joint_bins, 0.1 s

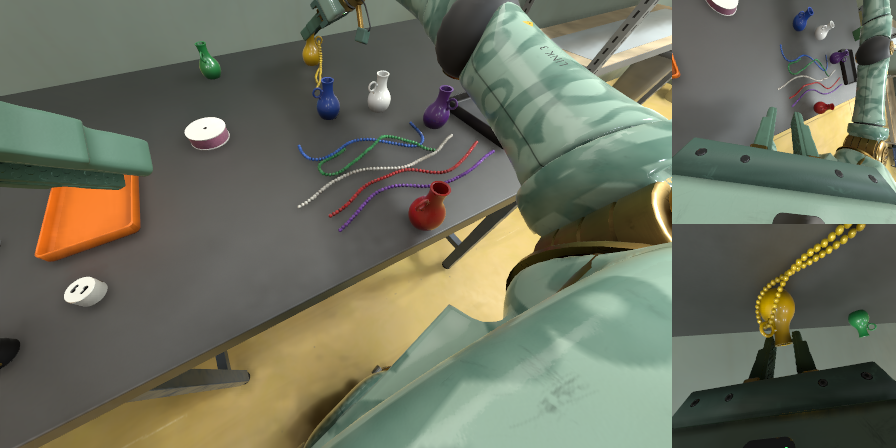R joints 123 38 -89 26 137 -64 -24, 864 -442 70, 73 28 -62, -36 93 1, 24. L joints 125 31 -53 129 -107 93 43, 434 -5 180, 20 -66 -72, -61 -66 44, 22. Torso joints 61. Camera 269 -45 271, 43 -35 -83, -63 -78 0

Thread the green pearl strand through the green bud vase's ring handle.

128 128 128 128 128 128 128 125 128 128 128 128 128 128 128 51 128
